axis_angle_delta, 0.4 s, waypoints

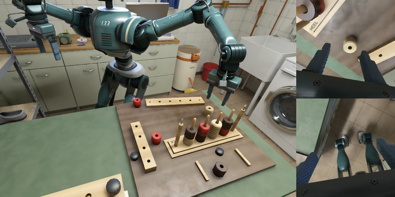R 416 21 268, 0 0 -100, 0 -100 0, 110. L 95 681 143, -8 1 -100, -11 -99 0, 56. Base. Camera 706 734 544, -66 -44 -61, -58 81 4

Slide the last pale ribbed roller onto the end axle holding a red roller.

right position: 0.0 0.0 0.0
left position: -3.8 -1.6 -5.7; rotation: 0.09 1.00 0.01 2.9
base: 0.0 0.0 0.0
